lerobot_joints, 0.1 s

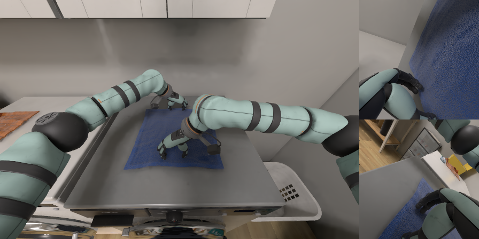R joints 99 50 -68 110 117 -66 6, 465 19 117, 0 0 -100, -1 100 0, 50, tips 12 8 105, 18 70 105, 3 71 106. L joints 102 32 -67 52 115 -64 -36, 730 14 117, 37 7 -93, -13 99 3, 49, tips 12 -8 104, 18 -70 105, 3 -70 105. Torso joints 122. Base. Head 0 24. Camera 246 0 470, 75 0 -66, 0 -100 0
{"right_j1.pos": 98.9, "right_j2.pos": 50.5, "right_j3.pos": -68.5, "right_j4.pos": 109.9, "right_j5.pos": 117.2, "right_j6.pos": -65.6, "right_j7.pos": 6.1, "right_grip.pos": 62, "right_thumb_x.pos": 12.3, "right_thumb_y.pos": 7.9, "right_thumb_z.pos": 104.5, "right_index_x.pos": 18.0, "right_index_y.pos": 70.4, "right_index_z.pos": 105.3, "right_middle_x.pos": 3.1, "right_middle_y.pos": 70.6, "right_middle_z.pos": 105.5, "left_j1.pos": 102.3, "left_j2.pos": 32.4, "left_j3.pos": -66.7, "left_j4.pos": 51.7, "left_j5.pos": 114.8, "left_j6.pos": -64.1, "left_j7.pos": -36.0, "left_grip.pos": 61, "left_thumb_x.pos": 12.1, "left_thumb_y.pos": -8.4, "left_thumb_z.pos": 104.3, "left_index_x.pos": 17.8, "left_index_y.pos": -70.2, "left_index_z.pos": 105.4, "left_middle_x.pos": 3.5, "left_middle_y.pos": -70.4, "left_middle_z.pos": 105.1, "t1.pos": 122.0, "forward.pos": 0.0, "left.pos": 0.0, "turn_left.pos": 0.0, "pan.pos": 0.0, "tilt.pos": 23.9}

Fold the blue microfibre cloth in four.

{"right_j1.pos": 98.4, "right_j2.pos": 50.3, "right_j3.pos": -68.6, "right_j4.pos": 109.9, "right_j5.pos": 116.6, "right_j6.pos": -65.4, "right_j7.pos": 5.9, "right_grip.pos": 63, "right_thumb_x.pos": 12.3, "right_thumb_y.pos": 7.6, "right_thumb_z.pos": 104.5, "right_index_x.pos": 17.9, "right_index_y.pos": 70.1, "right_index_z.pos": 105.3, "right_middle_x.pos": 3.1, "right_middle_y.pos": 70.0, "right_middle_z.pos": 105.5, "left_j1.pos": 102.0, "left_j2.pos": 32.2, "left_j3.pos": -66.6, "left_j4.pos": 51.3, "left_j5.pos": 114.6, "left_j6.pos": -63.9, "left_j7.pos": -36.5, "left_grip.pos": 62, "left_thumb_x.pos": 12.2, "left_thumb_y.pos": -8.1, "left_thumb_z.pos": 104.3, "left_index_x.pos": 17.7, "left_index_y.pos": -69.6, "left_index_z.pos": 105.4, "left_middle_x.pos": 3.5, "left_middle_y.pos": -69.8, "left_middle_z.pos": 105.1, "t1.pos": 122.0, "forward.pos": 0.0, "left.pos": -0.1, "turn_left.pos": 0.0, "pan.pos": 0.0, "tilt.pos": 24.0}
